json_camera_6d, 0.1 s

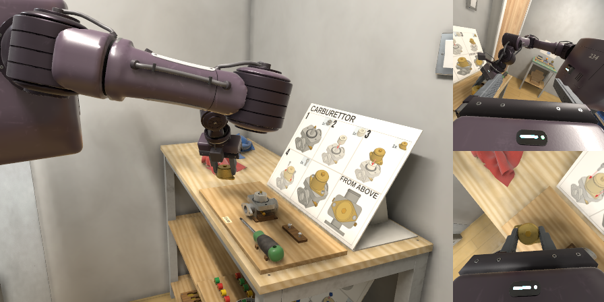R -5 52 1006, 13 70 70, 96 8 -26, 42. L -219 -186 997, 46 32 -83, -83 -19 -53, 110. Base. Camera 427, 1 -96 -28
{"right": {"position": [-0.005, 0.052, 1.006], "rotation": [0.241, -0.710, 0.661, 0.962, 0.085, -0.260], "gripper": 0.042}, "left": {"position": [-0.219, -0.186, 0.997], "rotation": [0.328, -0.929, -0.172, -0.826, -0.194, -0.529], "gripper": 0.110}, "base": [0.000, 0.000, 0.000]}

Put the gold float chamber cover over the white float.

{"right": {"position": [0.002, 0.049, 0.995], "rotation": [0.270, -0.707, 0.654, 0.952, 0.094, -0.292], "gripper": 0.033}, "left": {"position": [-0.219, -0.186, 0.997], "rotation": [0.329, -0.928, -0.172, -0.826, -0.195, -0.530], "gripper": 0.110}, "base": [0.000, 0.000, 0.000]}
